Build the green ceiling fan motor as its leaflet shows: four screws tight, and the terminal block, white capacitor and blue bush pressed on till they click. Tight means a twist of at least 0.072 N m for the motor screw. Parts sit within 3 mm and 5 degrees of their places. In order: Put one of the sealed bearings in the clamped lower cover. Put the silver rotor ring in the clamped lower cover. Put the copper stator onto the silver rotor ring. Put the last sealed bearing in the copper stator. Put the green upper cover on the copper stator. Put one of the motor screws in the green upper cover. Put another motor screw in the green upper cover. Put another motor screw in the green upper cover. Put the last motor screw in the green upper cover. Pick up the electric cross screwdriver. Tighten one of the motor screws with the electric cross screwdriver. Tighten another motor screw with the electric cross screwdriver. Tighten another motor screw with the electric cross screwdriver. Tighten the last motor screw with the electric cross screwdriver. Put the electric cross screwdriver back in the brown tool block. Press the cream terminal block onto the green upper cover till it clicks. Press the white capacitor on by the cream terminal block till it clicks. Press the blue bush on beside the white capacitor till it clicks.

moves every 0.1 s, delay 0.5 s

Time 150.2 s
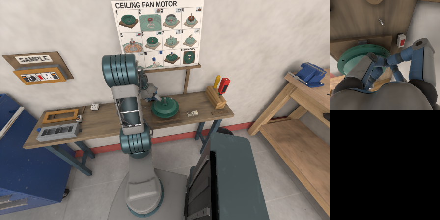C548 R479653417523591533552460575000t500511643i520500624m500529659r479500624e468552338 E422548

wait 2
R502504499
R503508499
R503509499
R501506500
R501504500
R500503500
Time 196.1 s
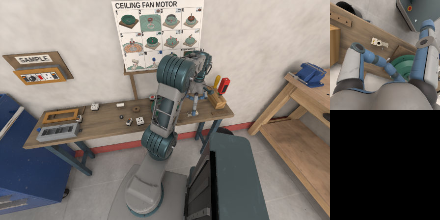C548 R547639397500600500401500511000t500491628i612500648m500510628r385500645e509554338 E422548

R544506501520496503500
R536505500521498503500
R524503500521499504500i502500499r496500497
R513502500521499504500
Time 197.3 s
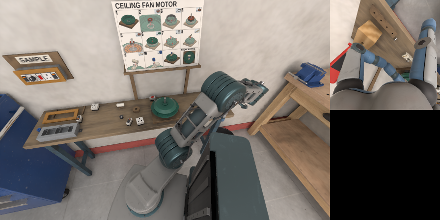C548 R586645400490585553402500482000t500492627i614500647m500508626r380500642e543561326 E422548

Rt500502501i496500503m500499501
Ri496500503r504500503
Rt500502501i496500503r504500503
Rt500502501i496500503m500499501
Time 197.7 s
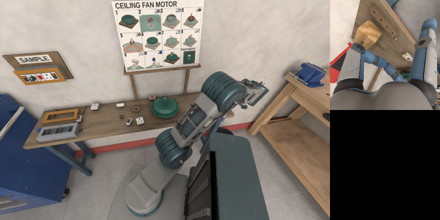C548 R586645400490584553402500482000t500493628i615500646m500508627r378500640e543561326 E422548

Ri496500503r504500503
Rt500502501r504500503
Ri496500502m500499501r504500503
Ri496500502r504500503
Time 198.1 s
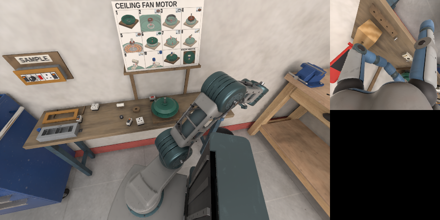C548 R586645400490584553402500482000t500493630i611500649m500509629r383500644e543561326 E422548

Rt500502500i496500502r504500503
Rt500502500i496500502m500499500r504500502
Rt500502500i496500502r504500502
R499500500499502501500t500511502i481500508m500493501r519500509
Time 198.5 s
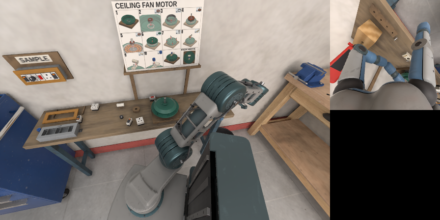C548 R586645400490584553402500482000t500494632i606500652m500510631r387500647e543561326 E422548

R498500499498505502500t500511502i481500508r519500509
R497499499497510503500t500511502i480500507m500493501r519500508
R495499498495515505500t500505505i480500505m500493501r520500506
R494500497493520507500t500502506i480500504m500493501r520500505
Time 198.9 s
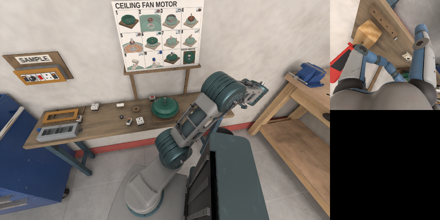C548 R586645400490584553402500482000t500495633i601500655m500511633r392500650e543561326 E422548

R493500497491524509500t500499507i480500503m500493501r520500504
R492499497490527509500t500495508i479500502m500493501r520500503
R491499497490528510500t500493508i479500501m500492500r520500502
R492500496490529510500t500493507i479500499m500492500r520500501
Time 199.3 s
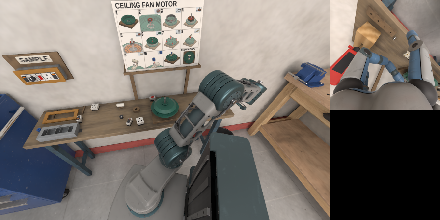C548 R585644399493586551400496492000t500500641i582500663m500514641r411500659e541561326 E422548

R493500496490529510500i480500498m500492500r520500499
R492500497489529510500i480500497m500492500r520500498
R492500497489529510500i480500496m500492499r518500498
R493500497490529509500i481500495m500496501r515500498
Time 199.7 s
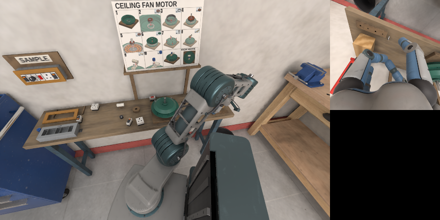C548 R582645398498591542405485528000t500496652i557500666m500512646r435500664e535558328 E422548

R494501498492530508500i482500495m500499503r514500498
R496502499493531506500i485500495m500501503r513500498
R498503500494531504500m500502504r513500498
R500503500495532503500m500503504r513500497
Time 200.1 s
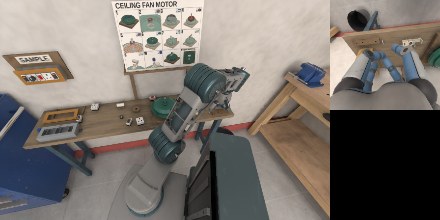C548 R579645396499596528429479567000t500490658i534500665m500503647r459500664e530558332 E422548

R500503501495532502500m500504504r513500496
R500503500495532502500m500505505r510500497
R499503501495532503500m500506505
R500503500495532503500
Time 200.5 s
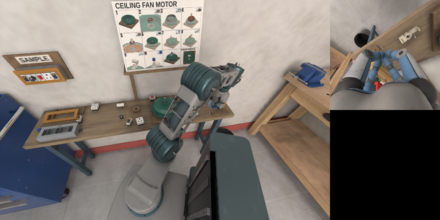C548 R577645395498598518466482593000t500488658i514500659m500501649r475500661e528559336 E422548

R500503500495531502500m500507506
R500503501495531502500m500507505
R500503501495532502500
R501504500496532502500m500504502
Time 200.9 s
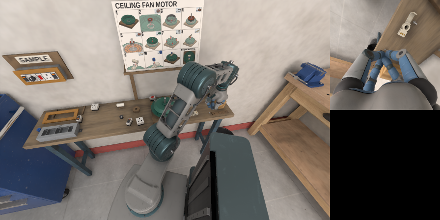C548 R577647395502599511512489599000t500488659i514500659m500502651r486500659e526560339 E422548

R501504501498532501500
R501504501499532500500
R502505500500533500500
R502505500500533500500
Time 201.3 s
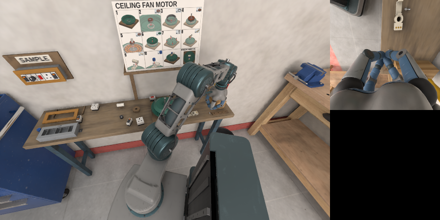C548 R577648395501600503555497583000t500489658i514500659m500507656r486500660e526563344 E422548

R502505500500532500500
R502505500500532500500
R502505500500532500500
R502505501500532499500
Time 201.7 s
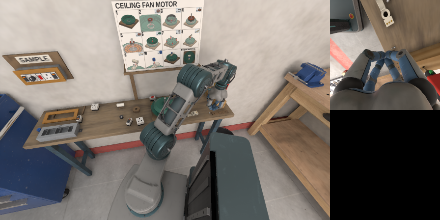C548 R577650395500600500587500549002t500489658i513500659m500510657r487500659e526566347 E422548

R502507501501532499500
R503511501501529498500e500501501
R505517502502524495500
R506520503502519494500
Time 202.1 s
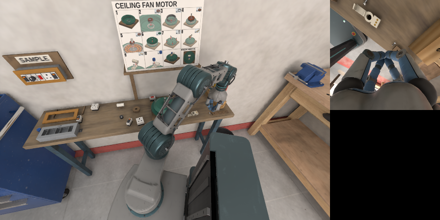C548 R578652395500600500600500504002t500489658i513500659m500510658r487500659e526568348 E422548

R504517503502514494500
R504512502501510496500
R502508501501506497500
R501504501501503498500
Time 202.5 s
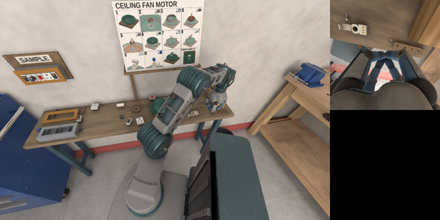C548 R579656395502600500592498462002t500489658i513500659m500510658r487500659e526569349 E422548

hold
R500500500
hold
hold
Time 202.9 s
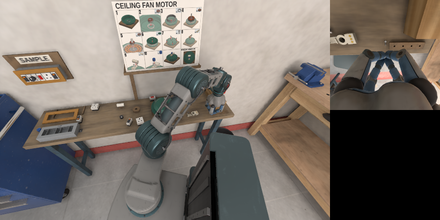C548 R582662396509600501583493445002t500489658i513500659m500510658r487500659e525571351 E422548

hold
R500507501
R500514503500500499500
R500517503
R499514502500500499500
R500510502
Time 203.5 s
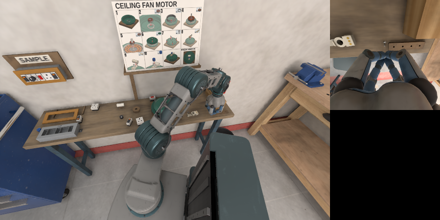C548 R582663397510599502582493443002t500489658i513500659m500510658r487500659e525571351 E422548

R499507503
R499503505500499499500i495500498
R500501508i494500497
R500501510500498500500i492500496
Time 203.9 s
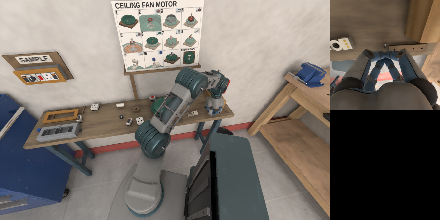C548 R582668397511599502582492443002t500489658i513500659m500510658r487500659e525573353 E422548

R499501509500498500500i491500496
R499501508500497500500i494500497
R500500509500496500500i497500499r504500498
R500500507499493500500i498500499
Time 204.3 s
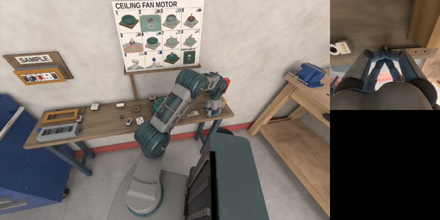C548 R581671399512599502582491444003t500489658i512500658m500511658r487500659e526574354 E422548

R500501506499489500500i499500499m500498500
R500501507499484500500m500497500
R500501508498481499500i498500499m500497499r503500499
R500501507498480499500m500497499
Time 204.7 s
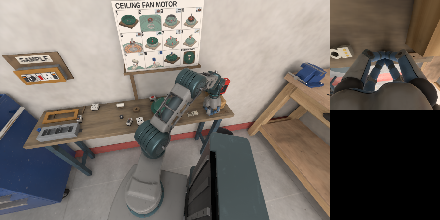C548 R581671402512599502584491446003t500489658i511500658m500511658r487500659e526576356 E422548

R500500505498481500500m500499499
R500500504497481500500r504500498
R499500504497480499500m500499499
R498500504498480499500
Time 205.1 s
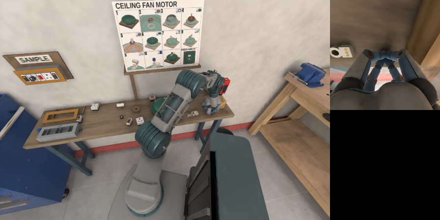C548 R580671405512599502591490459002t500489658i512500658m500510658r487500659e526577357 E422548

R499500503498481500500r503500498
R500500503498481500500
R499500504498481500500
R499500504498481499500r503500499
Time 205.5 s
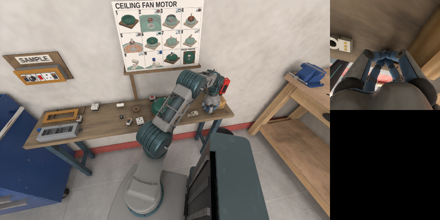C548 R580671408512599502598489486003t500489658i512500659m500511658r487500659e527578358 E422548

R499501503497481499500
R499501503497481500500
R498500503498481500500
R498500503498481500500
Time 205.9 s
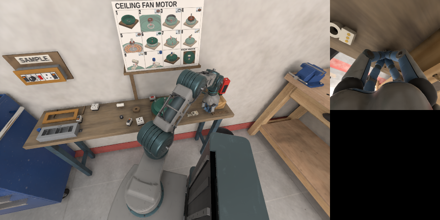C548 R580671409512599502598488515003t500489658i512500659m500511658r487500659e527578359 E422548

R498499503498480499500
R499500502498480499500
R499500502498481499500
R498500502497481500500
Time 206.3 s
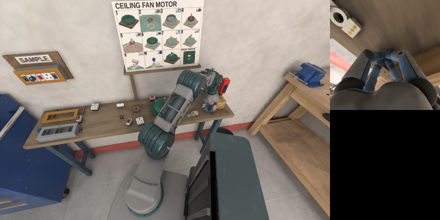C548 R580671410512599502590488542003t500489658i512500658m500511658r487500659e528579359 E422548

R497500503497481500500
R498500502498481500500
R498500502498481499500
R498500501498481499500
